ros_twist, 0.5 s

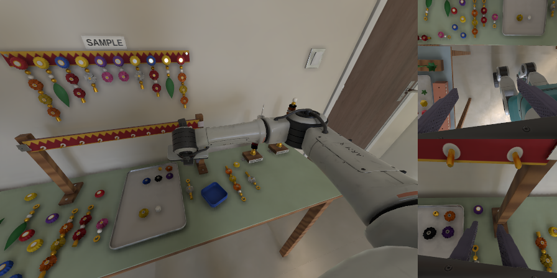R 590 -165 103, 57 -21 -80, -34 -94 1, 41. L 260 267 378, 0 0 -100, 0 -100 0, 128. Head -26 33. Camera 150 -38 509, 75 -36 -55, -43 -90 0

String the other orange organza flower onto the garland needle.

right_twist: {linear: {x: 0.140, y: 0.147, z: -0.076}, angular: {x: -0.01, y: -0.06, z: -0.01}}
right_gripper: {position: 0.041}
left_twist: {linear: {x: 0.000, y: 0.000, z: 0.000}, angular: {x: 0.00, y: 0.00, z: 0.00}}
left_gripper: {position: 0.128}
head: {pan: 0.00, tilt: 0.00}
